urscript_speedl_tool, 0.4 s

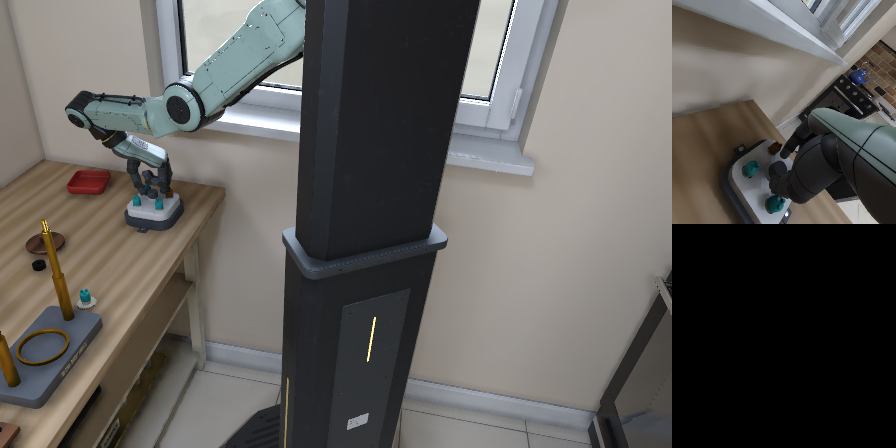R -426 755 1236, 0 100 1, 98 -1 20, 18, tips 19 30 149, 20 81 150, 8 52 90, -13 49 79. Base. Camera 841, 4 56 83, 100 -8 0

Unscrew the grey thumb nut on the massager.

speedl(in_tool([0.000, -0.001, 0.012, 0.01, 0.01, 0.18]), a=5)
rq_move(215)
set_thumb([0.000, 0.000, 0.000])
set_index([0.000, 0.000, 0.000])
set_middle([0.000, 0.000, 0.000])
set_ring([0.000, 0.000, 0.000])
set_base([0.000, 0.000, 0.000])
